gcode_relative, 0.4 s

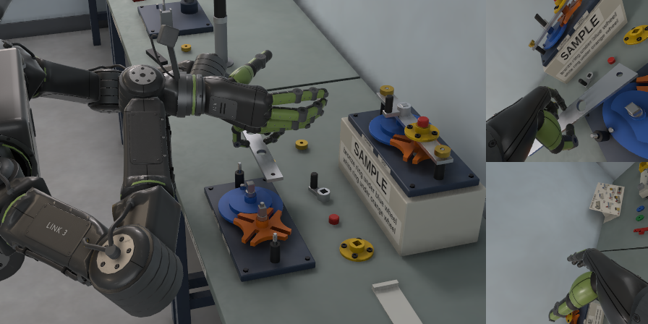R 489 -224 482, 90 44 4, 43 -88 -21, 96, tips 15 -12 123, 21 106 124, 4 106 125, -13 107 122, -28 104 102. L 553 190 105, 1 16 -99, -100 2 0, 18, tips 18 -24 107, 18 -68 108, 6 -45 63, -10 -43 56, -22 -42 51. Base. Camera 143 -1241 1027, 22 81 -54, 96 -26 -1

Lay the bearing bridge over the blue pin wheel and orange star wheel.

T1 G91 G1 X0.0 Y-0.4 Z0.0
T2 G91 G1 X-24.6 Y-86.4 Z2.7 A0.1 B-0.1 C0.6 S2.4
